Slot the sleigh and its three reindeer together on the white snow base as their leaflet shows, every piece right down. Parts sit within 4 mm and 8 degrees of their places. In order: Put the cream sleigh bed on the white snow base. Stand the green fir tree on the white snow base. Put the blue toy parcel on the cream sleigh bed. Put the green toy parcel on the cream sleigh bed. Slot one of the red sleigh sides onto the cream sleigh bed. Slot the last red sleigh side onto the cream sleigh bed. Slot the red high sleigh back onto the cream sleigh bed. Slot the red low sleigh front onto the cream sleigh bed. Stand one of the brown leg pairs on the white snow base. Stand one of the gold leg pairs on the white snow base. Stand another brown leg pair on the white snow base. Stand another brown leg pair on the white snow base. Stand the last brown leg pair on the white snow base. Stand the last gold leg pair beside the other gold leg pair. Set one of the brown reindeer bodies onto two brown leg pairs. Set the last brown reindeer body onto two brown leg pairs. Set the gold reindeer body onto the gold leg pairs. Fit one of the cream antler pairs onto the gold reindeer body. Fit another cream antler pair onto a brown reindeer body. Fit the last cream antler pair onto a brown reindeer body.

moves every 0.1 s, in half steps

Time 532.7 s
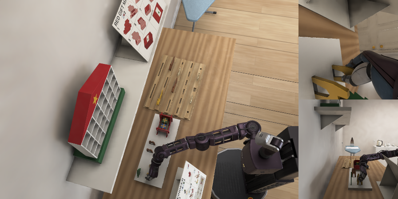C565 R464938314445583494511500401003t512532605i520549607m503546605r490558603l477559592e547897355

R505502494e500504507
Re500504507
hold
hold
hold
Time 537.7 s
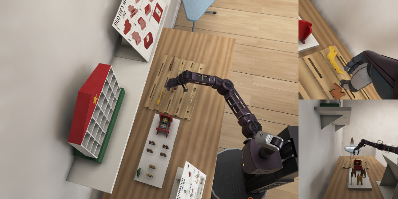C565 R506913458501600506400500509023t512521604i518557606m503557605r490558603l477559592e591888442

R533546608489540502500
R525572580494528502500
R514592546498516501500
R505590518500508500500
R502574503
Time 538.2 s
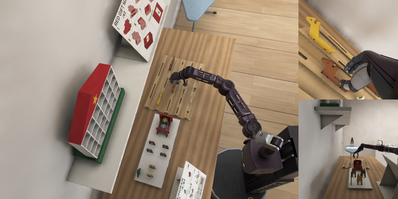C565 R511931476501600500405501531023t512521604i518557606m503557605r490558603l477559592e594894443

R501544497
R502518496
hold
hold
hold
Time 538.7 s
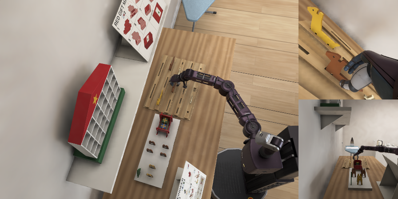C565 R511937476501600500405501531023t512521604i518557606m503557605r490558603l477559592e594896443

R499512498
R497526499
R496530498
R499526498
R501516497
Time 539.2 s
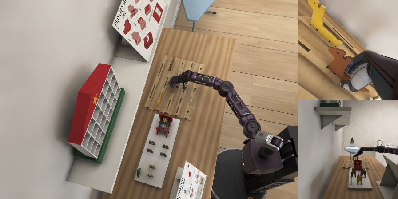C565 R510943476501600500405501531023t512521604i518557606m503557605r490558603l477559592e593898443

hold
hold
hold
Rt501511500i500492500m500491501
Rt501512500
Ri500492500m500491500
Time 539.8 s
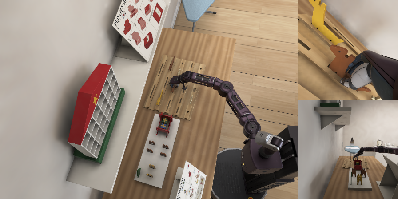C565 R510944476501600500405501531010t513528604i518551606m503551606r490558603l477559592e593898443

Ri500495499
Rt500502500m500497499
Rt500503500i500496499m501496498
Rt499505499i499495498m501495497
Rt499507498i499493498m501494497
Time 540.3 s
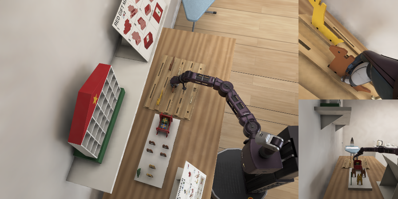C565 R510944476501600500405501531003t513531605i518546605m504546605r490558603l477559592e593898443

Rt499510497i499493498m500494497
Rt500512496m500494498
Rt500514494
hold
hold
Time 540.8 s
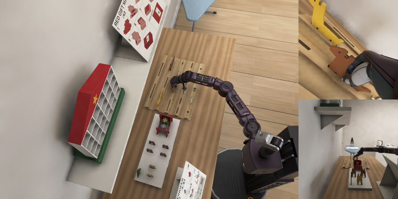C565 R510944476501600500405501531001t512532604i517546606m503546605r490558603l477559592e593898443

R502486499e500490500
R503474498
R503462498
R502452496
R498430494
